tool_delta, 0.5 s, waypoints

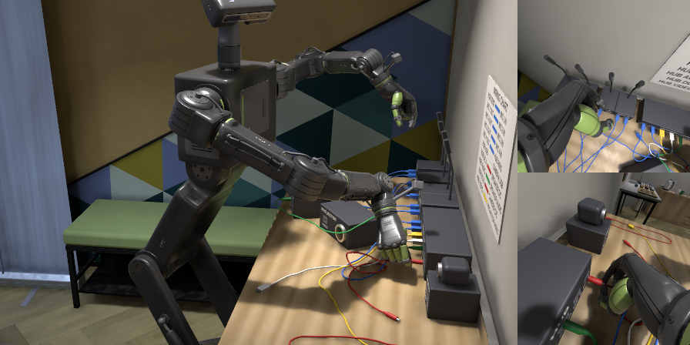R 387 765 1369, 41 91 -11, -22 -2 -97, 0, tips 17 37 105, 19 54 108, 7 44 66, -10 40 59, -21 40 53. L 450 502 1778, 4 83 -55, -89 -23 -40, 13, tips 15 -27 124, 15 -67 125, 7 -43 74, -10 -40 66, -21 -39 60. Base. Camera 794, 0 35 94, 100 0 0

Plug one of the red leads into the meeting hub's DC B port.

R508499500498501504500t502512494i502487492m500501497r500501498l500501499 L500500500500500500499t500501500i500500500m500500500l500500500 B500500500
